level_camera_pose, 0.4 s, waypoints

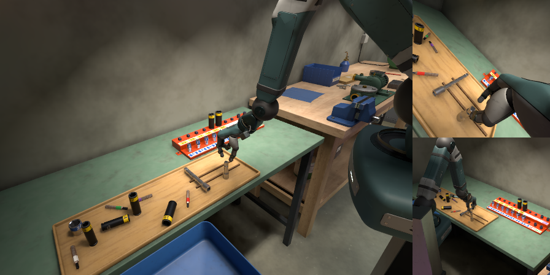R 61 449 659, -4 100 -4, -74 -1 67, 12, tips 15 28 125, 15 67 126, 6 43 74. Base. Camera 554, -1 49 87, 100 3 0
R515612415496600496426499567012t500500500i500500500m500500500 B500500500

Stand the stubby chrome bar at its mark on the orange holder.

R515613414491599492432500573012
